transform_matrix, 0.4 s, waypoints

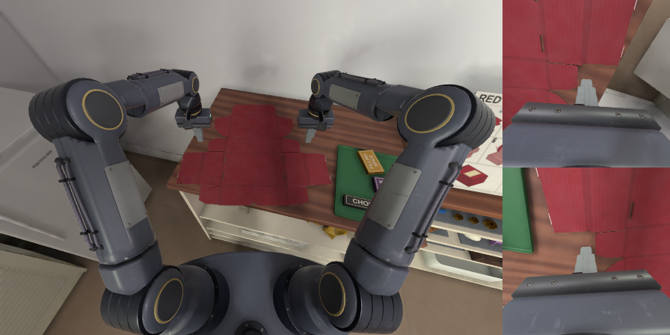R 563 -214 853, 0 0 -100, 1 100 0, 0. L 566 193 854, -1 0 -100, 1 100 0, 0. Base. Head 0 55. Camera 46 0 1406, 57 0 -82, 0 -100 0
right matrix: -1.000 0.013 0.000 0.563 0.013 1.000 0.003 -0.214 0.000 0.003 -1.000 0.853; gripper: 0.000
left matrix: -1.000 0.005 -0.006 0.566 0.005 1.000 -0.003 0.193 0.006 -0.003 -1.000 0.854; gripper: 0.000
base: 0.000 0.000 0.000
head: 0.001 0.960

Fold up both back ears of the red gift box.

right matrix: -1.000 0.013 0.005 0.566 0.013 1.000 0.004 -0.210 -0.005 0.004 -1.000 0.845
left matrix: -1.000 0.005 0.000 0.570 0.005 1.000 -0.004 0.190 0.000 -0.004 -1.000 0.844
